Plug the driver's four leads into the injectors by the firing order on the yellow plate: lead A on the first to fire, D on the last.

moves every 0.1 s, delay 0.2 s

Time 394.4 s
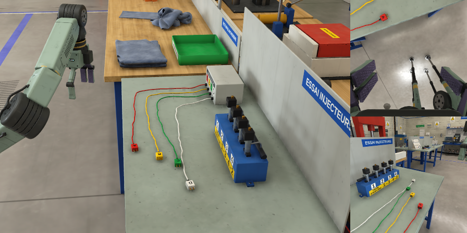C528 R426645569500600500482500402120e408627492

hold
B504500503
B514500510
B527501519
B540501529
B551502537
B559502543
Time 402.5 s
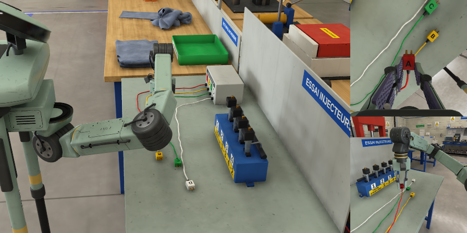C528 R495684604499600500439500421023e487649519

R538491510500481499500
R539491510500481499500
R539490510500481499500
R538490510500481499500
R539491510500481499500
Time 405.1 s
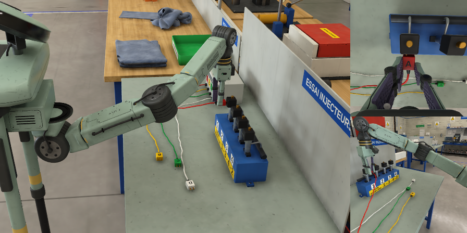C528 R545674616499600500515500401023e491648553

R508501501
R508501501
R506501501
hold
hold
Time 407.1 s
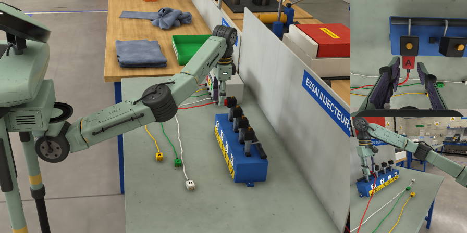C528 R545672616500600500515500401039e491647553

R474486486500513500500
R471496482500517501500
R471504481500518501500
R470507481500519501500
R471507481500519501500
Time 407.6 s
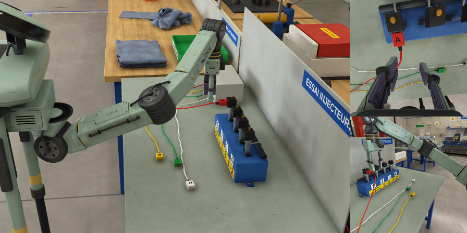C528 R532667609501600500491500400045e489644539

R471507481500519501500
R471507481500519501500
R471507482500519501500
R472509482500519501500
R474510483500518501500
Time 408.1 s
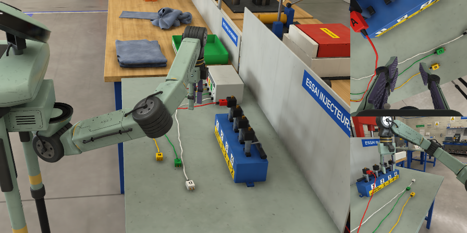C528 R517671599501600500458501409045e486645522

R475512484500519501500
R476513485500519502500
R478515486500519501500
R480517487500518501500
R481518488500518501500
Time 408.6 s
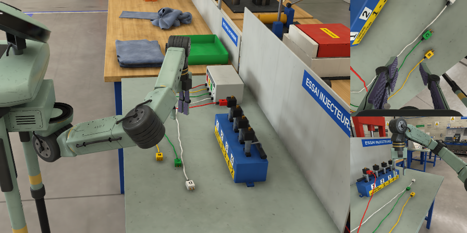C528 R504677591501600500430500429045e480645508

R482520489500518501500
R483522489500519500500
R486524490500519500500
R487526491500519501500
R489527493500518501500
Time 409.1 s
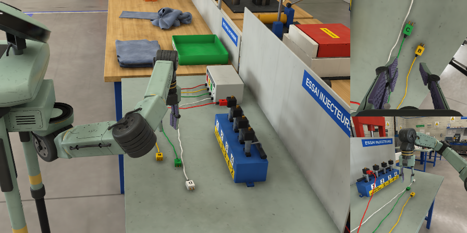C528 R495688585501600500410501456045e475646499

R490527494500517500500
R492527495500517500500
R493524496501514500500
R496519497501511500500
R498512498500507500500
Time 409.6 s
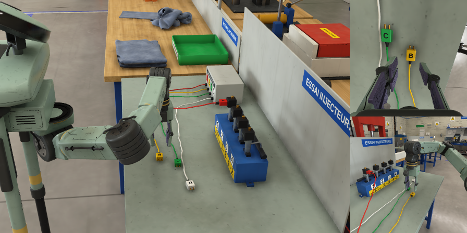C528 R490703582500600500401500486045e472648493

hold
hold
hold
R500506501500499500496
R500512501500498500493
R500515501
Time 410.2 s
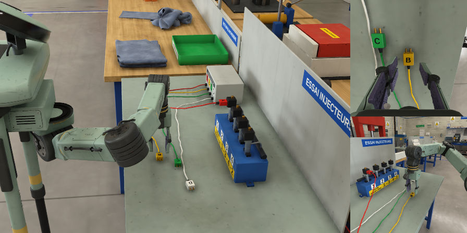C528 R489706581500600500400500492045e471648493

R499512501500499500500
R499507501
hold
hold
R500500500500500500476
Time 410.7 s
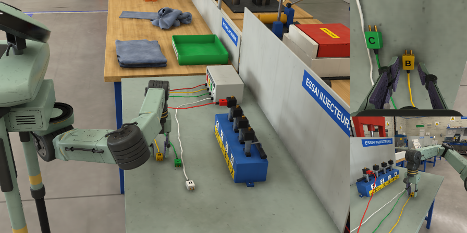C528 R489711582500600500400500490038e473650493

hold
hold
hold
hold
hold
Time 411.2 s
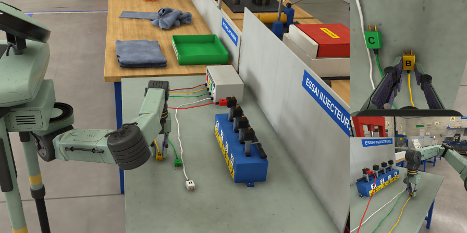C528 R489711582500600500400500490023e473650493

hold
hold
R500499500
R501490500500498500500
R502480500500495500500
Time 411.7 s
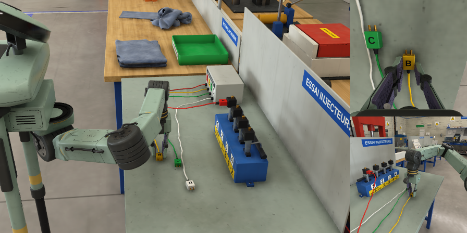C528 R489711582500600500400500490023e473650493

R503471500500490500500
R504468499500485500500
R505466499500482500500
R505465499500481501500
R506466499499481501500
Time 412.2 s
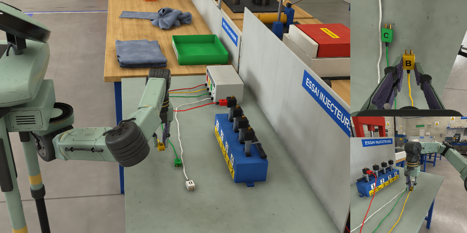C528 R491697581501600501405501470023e472648494

R508468499499481500500
R511470499500481500500
R515473498500481500500
R519478497500481500500
R521482497500481499500
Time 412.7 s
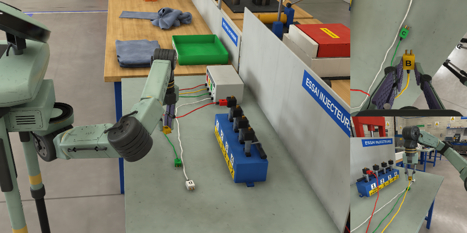C528 R496680581500600500421500439023e474646497

R525485496500481499500e501492507
R528488496499481500500e500489508
R532492496499481500500e504496509
R534496496500481499500e508504510
R536497494500480499500e504497509
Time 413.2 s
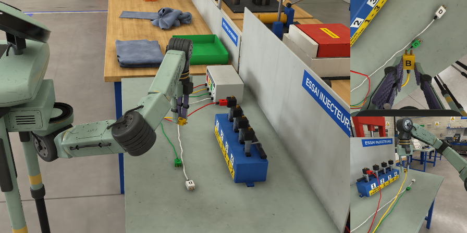C528 R509673579499600500446499416023e476645502

R536497494500481499500e503494510
R537496495500480499500e507498513
R536498496500481499500
R535499496500481499500
R535501496500481499500
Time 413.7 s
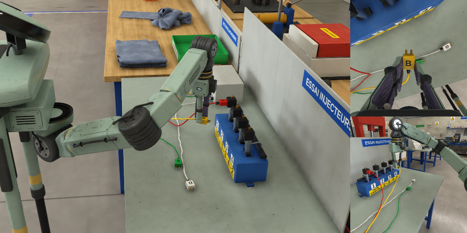C528 R529671576499600500479500402023e480645509

R533504499500482499500
R530507501500484499500
R523508502500487499500
R515506501500491499500
R507504501
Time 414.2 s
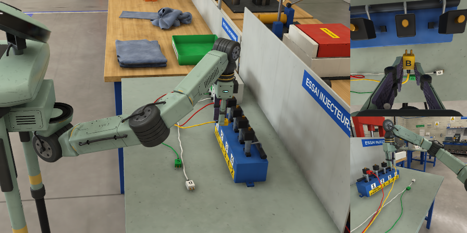C528 R545673576499600500510501400023e486648518

R503501501500499499500
hold
R500500500
hold
R501500500500499500500
